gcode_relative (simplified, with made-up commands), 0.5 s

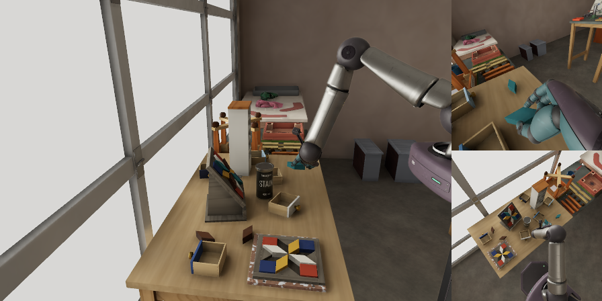R 417 -435 89, 46 -58 -68, -78 -62 1, 14, tips 15 26 124, 15 68 125, 6 44 64, -10 42 57, -22 41 52. Base. Camera 636 830 628, 6 -93 -35, -100 -5 -4

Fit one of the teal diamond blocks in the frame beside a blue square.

G91 G1 X12.2 Y110.6 Z16.4 A0.2 B0.6 C7.1 S0.6
M100 (middle) 0.0 1.0 -0.5
M100 (ring) -0.4 0.7 -1.5
M100 (little) -0.5 1.2 -1.2
